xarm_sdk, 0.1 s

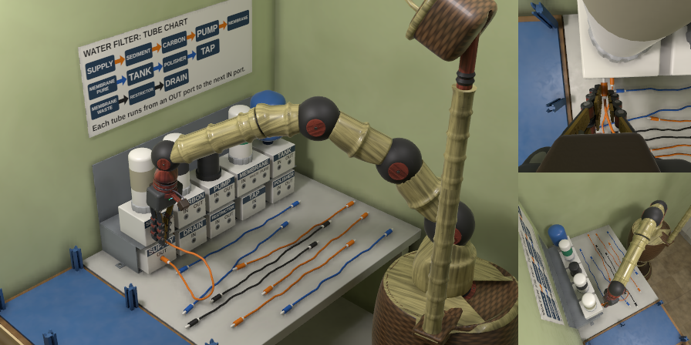R 745 321 150, 17 -3 -99, -14 -99 1, 12. Camera -545 1661 1418, 50 -70 -50, -81 -58 0
arm.set_servo_cartesian([745.4, 321.4, 149.6, 179.6, -9.7, -7.9])
arm.set_gripper_position(77)

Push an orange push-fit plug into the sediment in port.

arm.set_servo_cartesian([757.9, 319.4, 150.2, 179.9, -10.7, -7.9])
arm.set_gripper_position(1)
